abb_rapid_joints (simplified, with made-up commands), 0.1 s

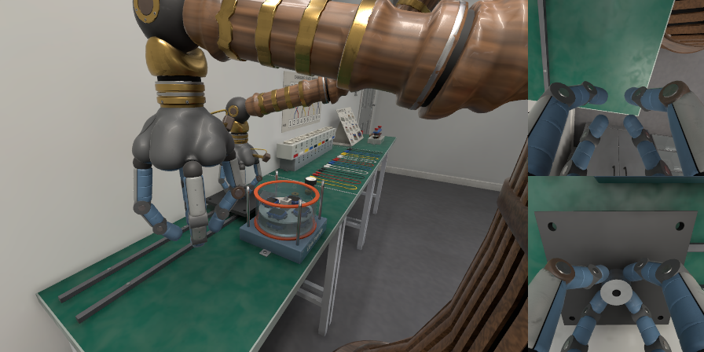R joints -23 22 10 54 -4 -76 -31, 654 -67 859, 0 0 -100, 70 71 0, 34, tips 0 -26 178, 27 0 178, 0 27 178, -26 0 178. L joints -4 -14 15 116 4 -102 45, 421 333 1004, 0 0 -100, -57 -82 0, 39, tips 0 29 179, 29 0 179, 0 -29 179, -29 0 178. Torso joints 706. Camera 155 545 1205, 51 -79 -34, -84 -55 1
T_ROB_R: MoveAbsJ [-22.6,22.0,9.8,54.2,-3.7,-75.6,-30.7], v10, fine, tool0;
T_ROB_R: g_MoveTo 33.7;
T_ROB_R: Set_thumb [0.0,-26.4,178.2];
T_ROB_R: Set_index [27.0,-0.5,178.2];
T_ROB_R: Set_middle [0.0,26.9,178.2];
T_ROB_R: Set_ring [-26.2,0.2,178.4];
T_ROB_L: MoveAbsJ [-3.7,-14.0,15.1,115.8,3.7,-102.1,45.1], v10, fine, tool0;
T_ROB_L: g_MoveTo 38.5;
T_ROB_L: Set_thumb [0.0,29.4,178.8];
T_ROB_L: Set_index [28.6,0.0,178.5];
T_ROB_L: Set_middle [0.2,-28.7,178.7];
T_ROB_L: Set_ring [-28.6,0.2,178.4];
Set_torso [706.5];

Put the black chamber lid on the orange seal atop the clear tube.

T_ROB_R: MoveAbsJ [-23.2,19.9,9.5,63.4,-3.2,-82.7,-30.6], v400, fine, tool0;
T_ROB_R: g_MoveTo 18.8;
T_ROB_R: Set_thumb [0.0,-4.4,165.2];
T_ROB_R: Set_index [-5.0,0.5,158.2];
T_ROB_R: Set_middle [0.0,-5.1,158.2];
T_ROB_R: Set_ring [5.8,-0.8,158.4];
T_ROB_L: MoveAbsJ [-3.7,-14.1,15.1,115.9,3.7,-102.0,45.1], v10, fine, tool0;
T_ROB_L: g_MoveTo 39.2;
T_ROB_L: Set_thumb [0.0,29.7,178.3];
T_ROB_L: Set_index [28.4,0.0,178.4];
T_ROB_L: Set_middle [0.2,-28.4,178.6];
T_ROB_L: Set_ring [-29.0,0.2,178.6];
